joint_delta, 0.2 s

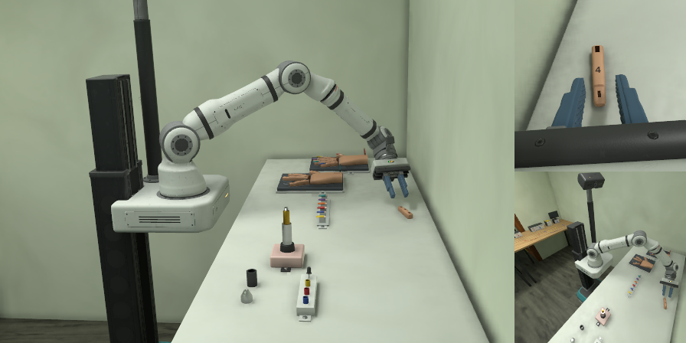R joints -22 59 73 122 -70 -51, 721 79 55, 22 -76 -61, -96 -28 0, 31. Torso joints 494. Base. Camera 561 -1678 581, -15 96 -25, 99 14 -4

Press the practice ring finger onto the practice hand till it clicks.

R502502498497502500500 B500500500
